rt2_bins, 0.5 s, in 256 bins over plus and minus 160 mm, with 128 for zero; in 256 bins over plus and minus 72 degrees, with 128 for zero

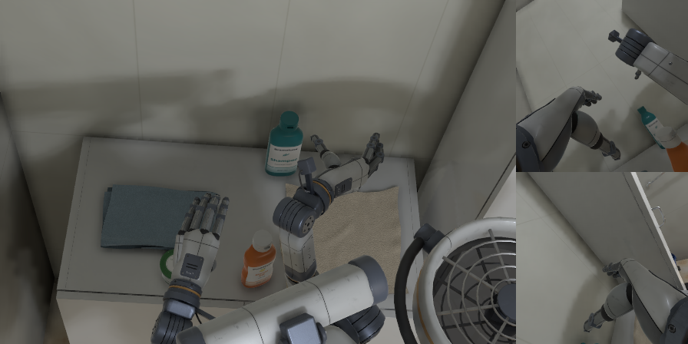R 322 -446 341, 69 -69 -24, -69 -72 8, 96, tips 15 -12 123, 21 106 124, 4 106 125, -13 107 122, -28 104 102. L 365 -151 276, 45 -74 -49, -26 42 -87, 96, tips 15 12 123, 21 -106 124, 4 -106 125, -13 -107 122, -28 -104 102. Camera -162 386 1625, 35 -42 -83, -69 -72 8

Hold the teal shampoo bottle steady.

0 167 114 114 138 142 141 37 128 142 130 128 119 130 128 123 128 128 122 128 128 124 130 128 128 128 128 128 128 0 128 128 128 128 128 128 128 128 128 128 128 128 128 128 128
